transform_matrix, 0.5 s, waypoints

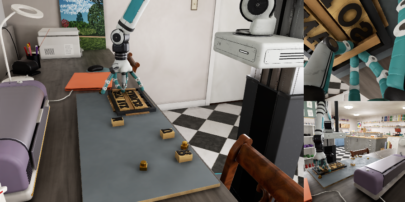R 542 -278 46, 0 0 -100, 11 -99 0, 16, tips 0 -16 146, 98 -32 141, 9 13 146, -9 13 147, -93 -30 143. Base. Camera 622 858 436, -18 -91 -37, -98 19 1
matrix: 0.994 0.112 -0.001 0.542 0.112 -0.994 0.000 -0.278 -0.001 0.000 -1.000 0.046; gripper: 0.016; thumb: 0.000 -0.016 0.146; index: 0.098 -0.032 0.141; middle: 0.009 0.013 0.146; ring: -0.009 0.013 0.147; little: -0.093 -0.030 0.143
base: 0.000 0.000 0.000

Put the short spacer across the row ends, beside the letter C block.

matrix: 0.994 0.112 -0.002 0.542 0.112 -0.994 0.000 -0.278 -0.002 0.000 -1.000 0.045; gripper: 0.025; thumb: 0.000 -0.021 0.146; index: 0.096 -0.031 0.142; middle: 0.012 0.016 0.147; ring: -0.012 0.017 0.147; little: -0.094 -0.030 0.142
